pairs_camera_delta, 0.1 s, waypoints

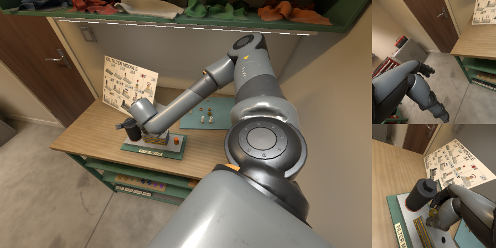R -199 21 663, -1 67 74, -40 -68 61, 24, tips 17 26 124, 25 67 125, 6 66 125, -13 41 66. L -548 211 306, 0 67 74, 74 50 -45, 96, tips 17 13 122, 29 -106 123, 6 -107 125, -18 -107 121. Base. Head -48 48. Camera 624, 0 -67 -74

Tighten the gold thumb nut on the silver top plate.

R: position x=-1 y=+0 z=+0 rotation rx=+0.0 ry=+1.1 rz=+1.2 grip=-20 thumb thumb_x=+0 thumb_y=+6 thumb_z=+0 index index_x=+0 index_y=-4 index_z=+0 middle middle_x=+0 middle_y=-4 middle_z=+0 ring ring_x=+0 ring_y=+0 ring_z=+0 | L: position x=-1 y=+0 z=+1 | base forward=+0 left=+0 turn_left=+0.0 | head pan=+0.4 tilt=+0.0
